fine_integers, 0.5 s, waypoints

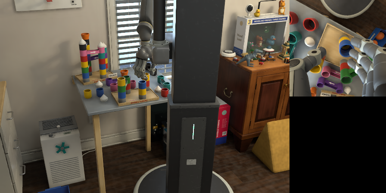R 329 200 888, -2 -2 -100, -68 73 0, 56, tips 0 -40 176, 30 38 178, 0 39 179, -30 38 178. Base. Camera -1356 247 1526, 91 -2 -42, -2 -100 -1
32858,20021,88780,11339,-29011,234,5583,0,-4045,17623,3035,3815,17806,0,3868,17868,-3034,3805,17806,0,0,0

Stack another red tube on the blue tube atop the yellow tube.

36260,10053,84841,2279,-29080,218,5881,0,-4219,17627,3034,3950,17802,0,4004,17866,-3034,3939,17801,2,0,-1
